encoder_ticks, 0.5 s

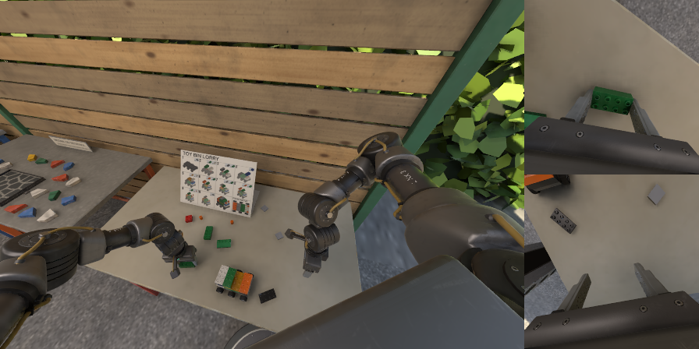R joints 78 37 -124 135 -65 -35 -52, 294 -259 150, 1 0 -100, 82 -57 0, 78. L joints 67 18 -115 73 -53 -12 -51, 495 185 17, 0 0 -100, 29 96 0, 62. Torso joints 896. Base. Camera 128 -27 815, 68 -24 -70, -33 -94 0
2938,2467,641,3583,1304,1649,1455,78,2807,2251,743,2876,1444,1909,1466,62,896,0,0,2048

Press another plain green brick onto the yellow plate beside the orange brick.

2938,2468,641,3583,1305,1648,1454,78,2856,2275,776,2995,1368,1880,1628,52,896,0,0,2048
